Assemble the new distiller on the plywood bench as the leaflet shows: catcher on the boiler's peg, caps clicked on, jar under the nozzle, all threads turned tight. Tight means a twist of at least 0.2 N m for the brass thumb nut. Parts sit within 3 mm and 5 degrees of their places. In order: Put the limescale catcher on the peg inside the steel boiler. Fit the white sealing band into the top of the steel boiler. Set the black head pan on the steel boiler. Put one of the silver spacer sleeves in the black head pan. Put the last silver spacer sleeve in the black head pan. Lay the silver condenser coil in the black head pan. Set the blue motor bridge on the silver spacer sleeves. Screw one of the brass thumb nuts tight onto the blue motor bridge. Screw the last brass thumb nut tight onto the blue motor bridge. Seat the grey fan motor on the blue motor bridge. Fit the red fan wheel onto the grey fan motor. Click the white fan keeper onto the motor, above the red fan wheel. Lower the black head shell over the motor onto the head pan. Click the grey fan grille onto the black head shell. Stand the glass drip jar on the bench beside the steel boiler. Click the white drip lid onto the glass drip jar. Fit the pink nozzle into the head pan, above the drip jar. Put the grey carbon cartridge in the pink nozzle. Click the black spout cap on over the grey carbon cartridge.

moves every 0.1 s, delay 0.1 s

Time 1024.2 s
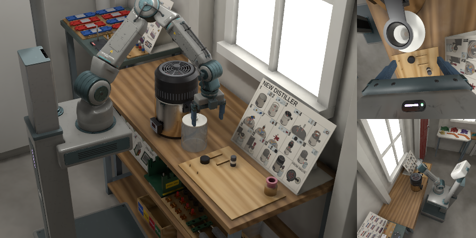C533 R536800708499600506593499537110e479705759

R514502484501512500500e534569530
R512502488501509500500e532578528
R508501495e522566520
R503500499500501499500e510535509
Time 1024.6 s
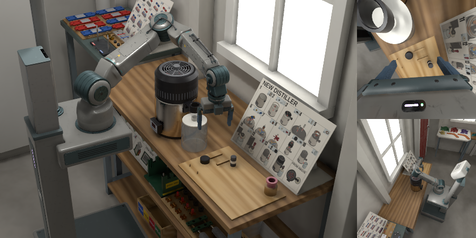C533 R541801703499600507597500524110e489727768

Re503512503
hold
hold
R492492497500507500500e495487499
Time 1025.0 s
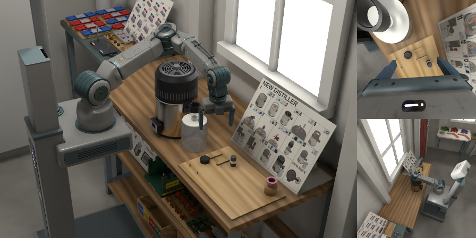C533 R542801702500600507597499523110e492736770

R483483494499514500500e488472499
R472471490499522500500e480459498
R465464488498528500500e479465501
R461460486498531501500e481477505
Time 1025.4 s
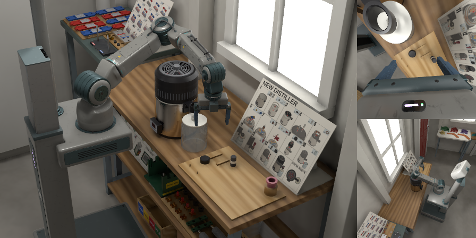C533 R536795700501600507600499505110e488726770

R460458486498532501500e485486507
R460458486498533502500e489491506
R459458487498533502500e491494505
R460460487498532502500e488487501
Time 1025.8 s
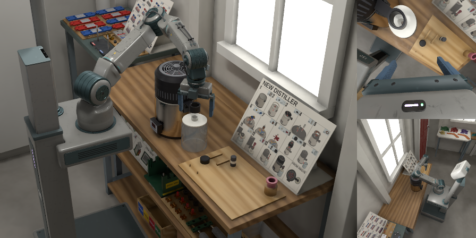C533 R518776693502600503590499456110e480718772

R463463488498529502500e481474496
R471470490499523502500e480471494
R480480493500516501500e488482495
R491490497500508501500
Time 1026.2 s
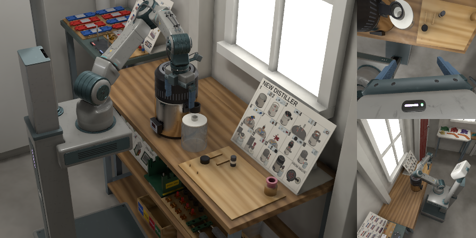C533 R505763689501600500569500428110e474710771

R497497499
hold
hold
R500499500
R500497501
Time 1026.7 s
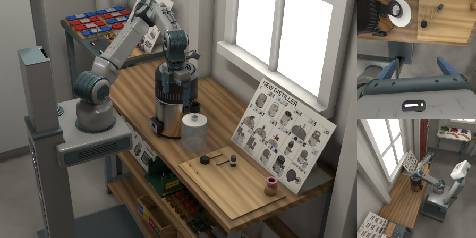C533 R503760688500600500564500423110e473709770

R500493502499500499500e492494502
R501489503499500498500e485489502
R500484505498499497500e479484502
R500480506498499496500e474481502
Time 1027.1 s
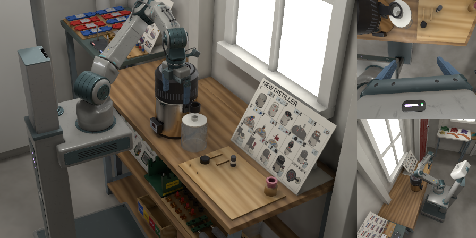C533 R503758688501600499564499423110e470706771

R499476506498500496500e468477499
R499474505499500495500e464474495
R498472503499500494500e460472492
R498471501499500494500e457470487
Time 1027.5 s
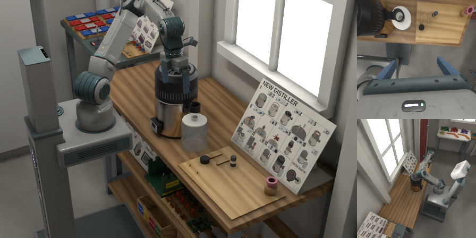C533 R503747691508600497564492424110e453695769

R497472499500501494500e455470481
R498473495501501494500e455470474
R499476491502502494500e457471468
R501480488503502494500e460473461
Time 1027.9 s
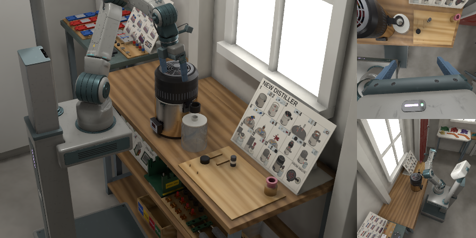C533 R501735690517599497563487423110e435682759

R504486485503503495500e465475456
R507491481504504496500e471478451
R511497479504504497500e479482447
R515504479504504498500e487486446
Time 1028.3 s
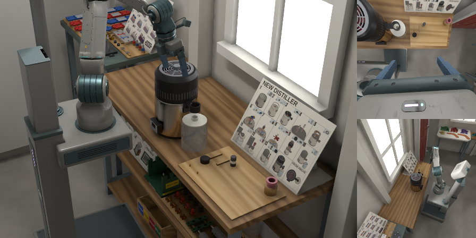C533 R503730685523597501558487420110e425675745

R519510480504504500500e496490446
R522516481504504501500e504493447
R524521483504503501500e510497450
R526525486503503502500
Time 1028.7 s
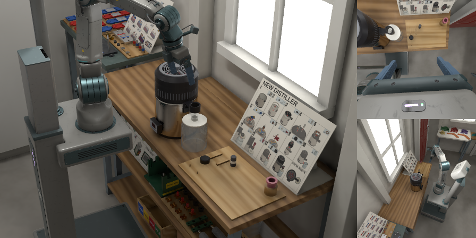C533 R510734677523597505554492416110e423670723

R527528489502503503500
R526530492501503504500
R525530495501502503500e524506472
R523528498500502503500e525507479
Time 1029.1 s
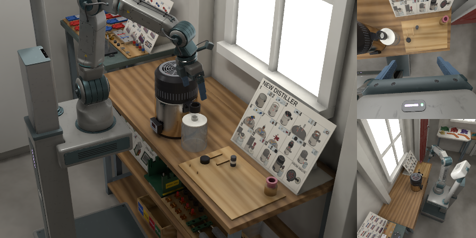C533 R521745672519598508550497414110e431671705

R520526501500501503500e523507484
R516523500499501503500e520507486
R513519500499501502500e516506490
R510514501e512505494
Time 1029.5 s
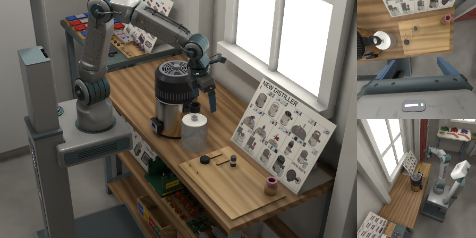C533 R530757672514599508548500413110e443675696

R506508502500500501500
R502503501
hold
R500500500
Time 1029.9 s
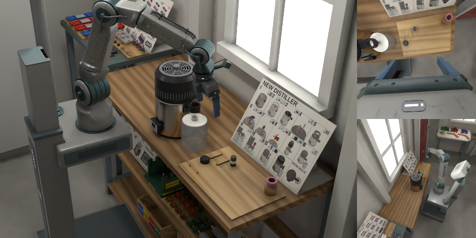C533 R532760672513599507548500412110e445676695

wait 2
R505505498500501500500
R512512495
R524523489500501499500
R535530484501502498500
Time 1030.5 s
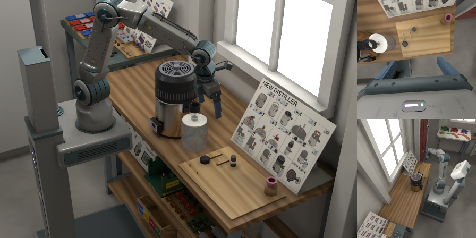C533 R534762671513599507547500412110e447677694

R543535481501502498500
R547537480501502498500
R547539479500502497500
R548539479500503497500
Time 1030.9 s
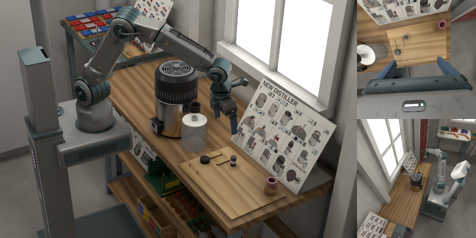C533 R553778664516598509545501411110e467690681

R548538479500503497500
R548538479501502497500
R548538480501502497500
R548538479500502497500
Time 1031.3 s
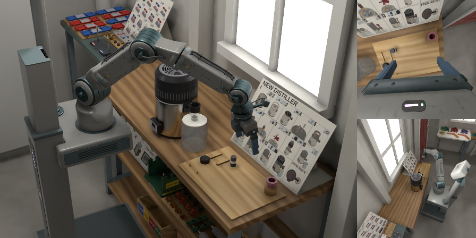C533 R570791656519598509542500409110e480703675

R545539481500502497500
R541539483500502497500
R529535488500502498500
R515529494
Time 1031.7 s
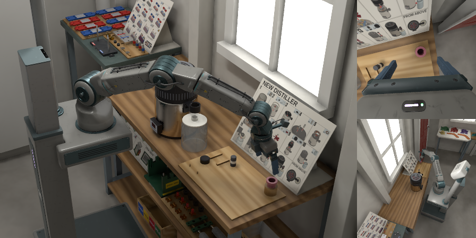C533 R588807649522597510539500408110e495727671

R505517497
hold
hold
hold
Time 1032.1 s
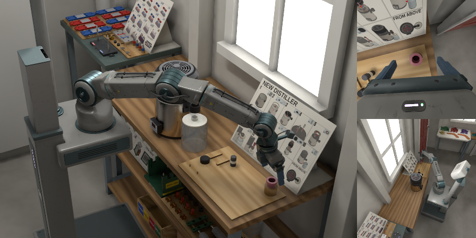C533 R592816647523597509538500408110e499736671

R500500500
hold
hold
hold
R499508501500500500460
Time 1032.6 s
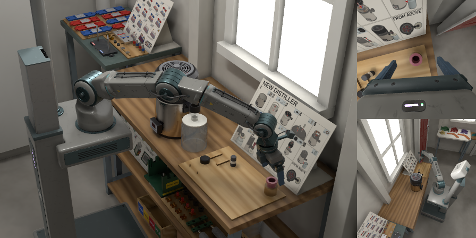C533 R593816647523597509538500408110e499736671

R498516502500500500460
R498520501500500500460
R499517500500500500481
R500511500
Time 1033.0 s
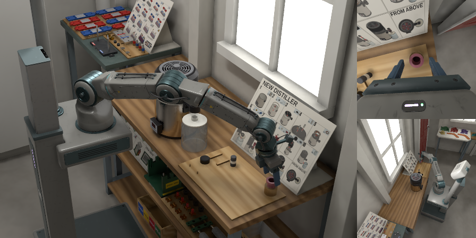C533 R592822648523597509538500408058e499738670

hold
hold
hold
hold
R500500500500500500470
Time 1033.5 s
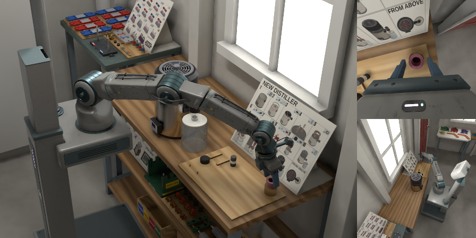C533 R592824648523597509538500408058e499739670

hold
hold
hold
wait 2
R500486500
